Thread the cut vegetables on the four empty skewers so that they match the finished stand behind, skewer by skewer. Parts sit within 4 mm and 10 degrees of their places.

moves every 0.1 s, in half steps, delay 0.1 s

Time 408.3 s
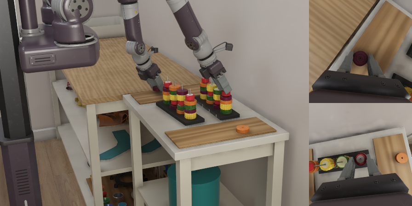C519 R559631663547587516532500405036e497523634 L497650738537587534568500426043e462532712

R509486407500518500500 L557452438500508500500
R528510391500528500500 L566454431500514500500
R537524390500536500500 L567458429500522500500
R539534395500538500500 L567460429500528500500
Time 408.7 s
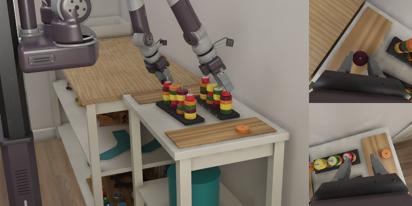C519 R560626647549587511521500402058e495519625 L508640727539586532564500423043e466524703

R535540400500536500500 L565460430500530500500
R527546416500526500500 L565458430498530499500
R522550436498516499500 L565460428498530499500
R513548460 L565462428498526499500
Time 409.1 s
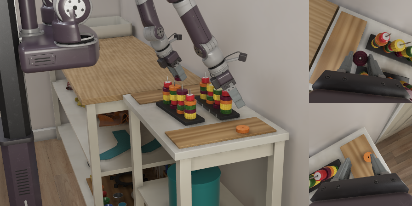C519 R568635627549587499498501400058e501526617 L522632712544587524547500412043e469518695

R506542479 L564464432500522500500
R500528494 L558466441500514500500
R498516499 L549470448
R497506501 L536476460498502499500
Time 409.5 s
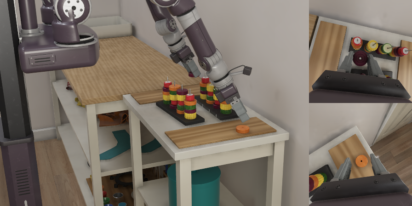C519 R570644622549587497495500400058e503535615 L535625698547587517533501406043e474514689

L526482471
L515488482
L509492488
hold
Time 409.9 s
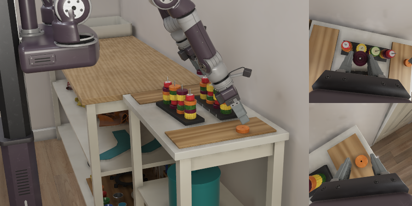C519 R570645622550587497495500400058e503536615 L542621691547587516532500405043e478512684

hold
hold
L497498501
hold
R496498500
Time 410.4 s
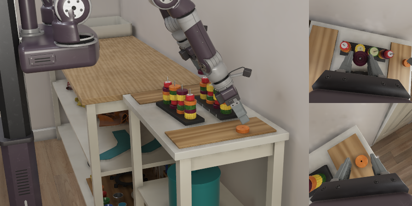C519 R570645622550587497495500400058e503536615 L543621691547587516532500405043e478511684

hold
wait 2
R497510501 L507498505
R497524501 L518498509
R496534500 L529500513
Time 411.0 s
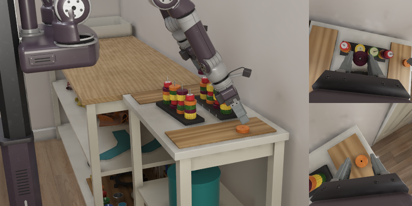C519 R570645622550587497495500400058e503537615 L543621691547587516532500405043e479512684

R497536501 L533504514
R497530501 L527506512
R497520501 L518508509
R496510500 L507508505
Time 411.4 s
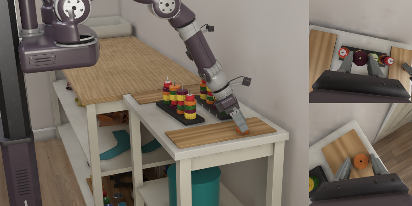C519 R570653622549587497495500400058e503544615 L550622694547587516532500405043e482515686

R496504500501500498497 L499510502
L497514501
R498500499500500500497 L497520501
L497530501
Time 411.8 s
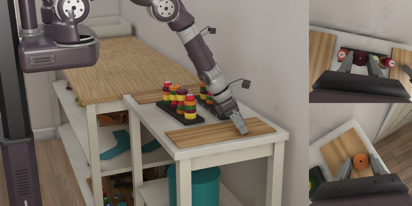C519 R569654622550586497495500400055e503546615 L551625694547587516532500405043e483518686

R498500499500500500497 L498538499
L496534499
R497500501500500500497 L496524499
L497512501
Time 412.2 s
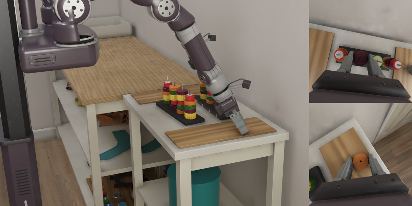C519 R570654622550587497495500400049e503546615 L551632694547587516532500405043e484524686

R497500501500500500497 L497504501501500498505
hold
R498500499500500500497
hold
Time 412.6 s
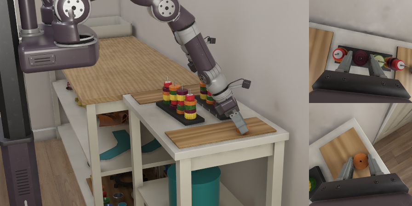C519 R570654622550587497494500400043e503546615 L551634694547586516532500405048e484526686

L497500501
hold
hold
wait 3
L495498502
